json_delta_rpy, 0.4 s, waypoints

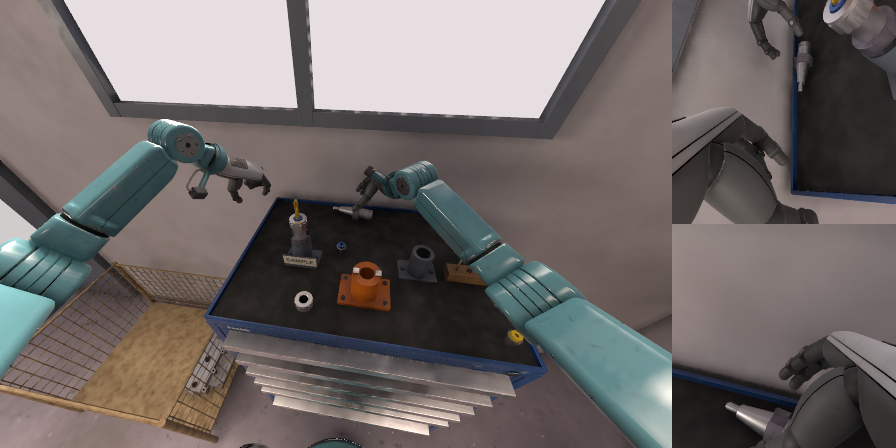R 686 -42 93, 15 58 -80, 98 -20 5, 74, tips 15 2 125, 21 91 126, 4 91 125. L 627 250 136, 31 20 -93, -55 84 0, 34, tips 15 -13 124, 15 -81 125, 6 -43 74. Base. Camera 130 3 479, 75 3 -66, 4 -100 0

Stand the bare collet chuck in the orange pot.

{"right": {"position": {"x": 18.3, "y": -3.7, "z": -12.4}, "rotation": {"roll": 5.2, "pitch": 1.3, "yaw": -4.7}, "thumb": {"thumb_x": -0.5, "thumb_y": 0.8, "thumb_z": -0.1}, "index": {"index_x": 0.0, "index_y": 0.2, "index_z": 0.0}, "middle": {"middle_x": -0.4, "middle_y": -0.1, "middle_z": -0.2}}, "left": {"position": {"x": 0.0, "y": 0.1, "z": 0.0}, "grip": 0.35, "thumb": {"thumb_x": 0.0, "thumb_y": 0.3, "thumb_z": 0.0}, "index": {"index_x": 0.0, "index_y": -0.1, "index_z": 0.0}, "middle": {"middle_x": 0.0, "middle_y": 0.0, "middle_z": 0.5}}, "base": {"forward": -0.1, "left": -0.2, "turn_left": 0.0}}
